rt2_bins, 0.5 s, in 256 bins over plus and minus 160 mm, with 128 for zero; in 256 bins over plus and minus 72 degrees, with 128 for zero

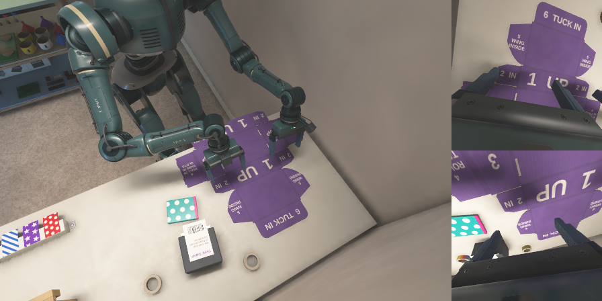R 541 -140 114, 37 -6 -93, 38 92 10, 110. L 635 79 116, 31 -24 -92, -38 -92 11, 110. Base. Camera 743 -427 915, -29 38 -88, 74 67 4

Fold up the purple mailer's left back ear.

0 128 128 128 128 128 128 0 128 128 128 128 128 128 0 134 139 128
